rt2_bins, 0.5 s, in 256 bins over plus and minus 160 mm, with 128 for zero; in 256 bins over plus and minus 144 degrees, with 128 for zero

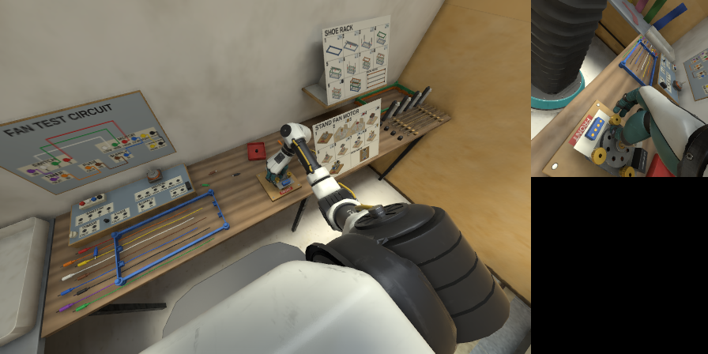R 424 -302 896, 1 0 -100, -10 100 0, 24, tips 15 27 124, 24 66 126, 6 67 126, -10 40 64, -22 39 58. Base. Head -29 55. Camera 55 -37 1553, 50 -28 -82, -49 -87 0

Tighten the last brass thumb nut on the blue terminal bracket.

0 128 128 128 128 128 126 214 128 131 128 128 124 128 128 125 129 128 128 128 128 128 129 128 128 128 128 128
